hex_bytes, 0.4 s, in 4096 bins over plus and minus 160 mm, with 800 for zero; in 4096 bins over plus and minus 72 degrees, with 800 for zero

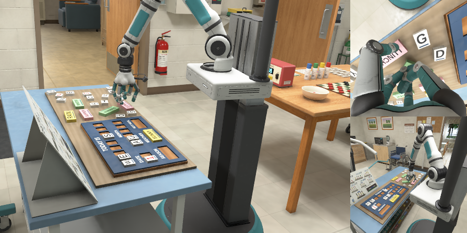R -205 613 1706, 0 100 -1, -84 0 -54, 51, tips 0 -47 147, -20 7 93, 15 21 147, -16 22 147, 13 4 122. Base. Camera 684, 3 37 93, 100 -7 0

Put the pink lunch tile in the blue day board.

5E87318BC8058027E9AE5800800800800800800800800800800800800800800800800800800
